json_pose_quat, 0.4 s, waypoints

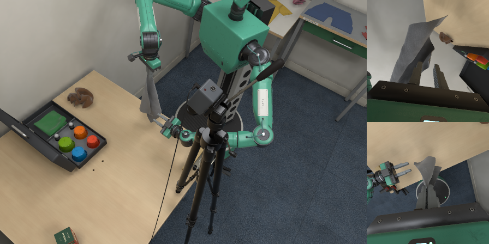R 598 21 416, -1 0 -100, 7 -100 0, 2. L 610 123 185, 21 -97 -14, 88 25 -41, 26. Base. Camera 1129 855 1418, -41 -42 -81, -81 58 11
{"right": {"position": [0.598, 0.021, 0.416], "rotation": [0.001, 0.999, 0.034, -0.004], "gripper": 0.002}, "left": {"position": [0.610, 0.123, 0.185], "rotation": [0.413, 0.338, 0.676, -0.508], "gripper": 0.026}, "base": [0.000, 0.000, 0.000]}

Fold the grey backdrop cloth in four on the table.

{"right": {"rotation": [0.001, 0.999, 0.037, -0.003], "gripper": 0.000}, "left": {"position": [0.614, 0.117, 0.185], "rotation": [0.400, 0.314, 0.676, -0.533]}}
